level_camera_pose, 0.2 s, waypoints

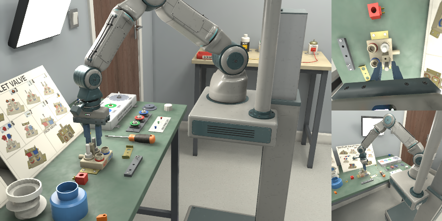R -245 535 1090, 1 100 0, -97 1 23, 27. Base. Camera 603, 0 36 93, 100 0 0
R439634523501600500403501523027 B500500500

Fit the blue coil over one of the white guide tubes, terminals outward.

R439631522
